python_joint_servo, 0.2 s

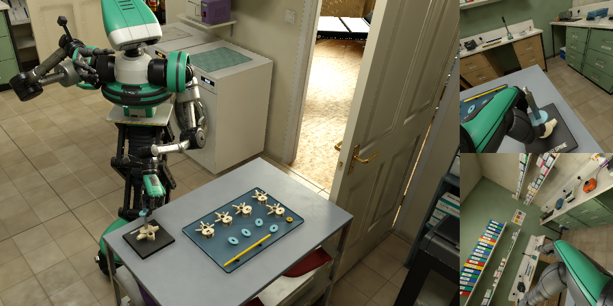R joints 92 32 -50 106 -128 57 -38, 512 45 701, 27 96 10, 94 -24 -24, 96, tips 15 -12 123, 21 106 124, 4 106 125, -13 107 122, -28 104 102. L joints 24 14 -24 100 -7 -81 76, 572 151 143, 28 -28 -92, -72 -69 -1, 15, tips 15 -26 124, 15 -68 125, 6 -45 63, -10 -43 56, -22 -42 51. Torso joints 343. Base. Camera 1693 485 1190, -83 -2 -56, -5 100 5
right.servo_j([1.606, 0.558, -0.867, 1.858, -2.234, 0.987, -0.655])
right.gripper.move(0.096)
right.move_thumb(0.015, -0.012, 0.123)
right.move_index(0.021, 0.106, 0.124)
right.move_middle(0.004, 0.106, 0.125)
right.move_ring(-0.013, 0.107, 0.122)
right.move_little(-0.028, 0.104, 0.102)
left.servo_j([0.413, 0.238, -0.414, 1.747, -0.116, -1.409, 1.319])
left.gripper.move(0.015)
left.move_thumb(0.015, -0.026, 0.124)
left.move_index(0.015, -0.068, 0.125)
left.move_middle(0.006, -0.045, 0.063)
left.move_ring(-0.010, -0.043, 0.056)
left.move_little(-0.022, -0.042, 0.051)
torso.move(0.343)
base.move(0.000, 0.000, 0.000)

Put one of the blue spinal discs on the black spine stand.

right.servo_j([1.607, 0.558, -0.866, 1.858, -2.233, 0.988, -0.655])
left.servo_j([0.368, 0.240, -0.429, 1.685, -0.144, -1.310, 1.357])
left.gripper.move(0.000)
left.move_thumb(0.015, -0.042, 0.120)
left.move_index(0.017, -0.052, 0.121)
left.move_ring(-0.010, -0.043, 0.055)
left.move_little(-0.021, -0.042, 0.051)
